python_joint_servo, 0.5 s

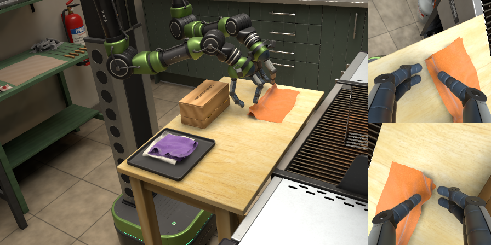R joints -19 -1 109 -3 -57 165, 550 -101 47, 27 -15 -95, -86 -49 -16, 29, tips 0 -23 146, 12 22 146, -12 22 147. L joints -19 -2 109 1 -52 166, 548 82 44, 29 5 -95, 84 -48 23, 28, tips 0 23 146, 12 -22 147, -12 -22 147. Torso joints 758. Base. Camera 1063 -1187 687, -51 70 -51, 84 53 -11
right.servo_j([-0.327, -0.020, 1.905, -0.058, -0.988, 2.878])
right.gripper.move(0.029)
right.move_thumb(0.000, -0.023, 0.146)
right.move_index(0.012, 0.022, 0.146)
right.move_middle(-0.012, 0.022, 0.147)
left.servo_j([-0.328, -0.042, 1.907, 0.014, -0.914, 2.897])
left.gripper.move(0.028)
left.move_thumb(0.000, 0.023, 0.146)
left.move_index(0.012, -0.022, 0.147)
left.move_middle(-0.012, -0.022, 0.147)
torso.move(0.758)
base.move(0.000, 0.000, 0.000)

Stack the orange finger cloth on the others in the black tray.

right.servo_j([-0.288, 0.040, 1.944, 0.041, -1.187, 2.844])
right.move_thumb(0.000, -0.024, 0.145)
right.move_index(0.012, 0.023, 0.146)
right.move_middle(-0.012, 0.023, 0.146)
left.servo_j([-0.293, 0.000, 1.961, 0.106, -1.087, 2.837])
left.move_thumb(0.000, 0.024, 0.145)
left.move_index(0.012, -0.023, 0.146)
